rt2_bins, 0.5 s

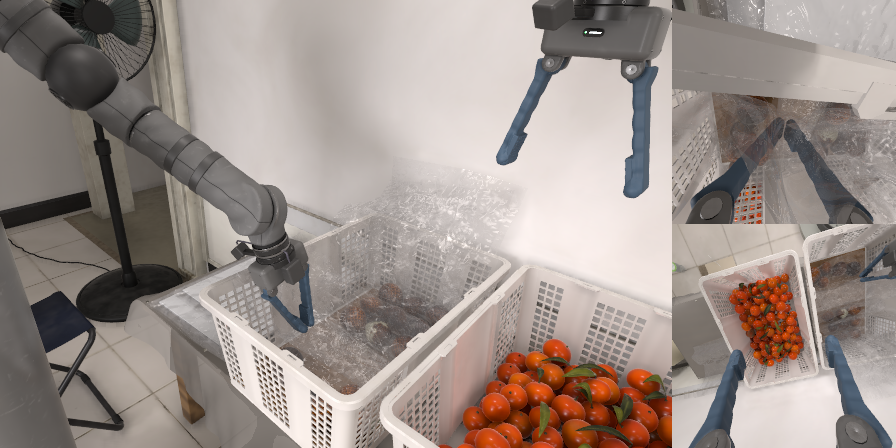R 503 -517 484, 0 0 -100, 11 99 0, 124. L 446 -153 107, 24 -18 -95, 97 -1 24, 2. Camera -20 -623 624, 69 59 -42, 66 -75 3

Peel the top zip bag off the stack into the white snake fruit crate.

0 128 128 128 128 128 128 0 128 128 128 128 128 128 128
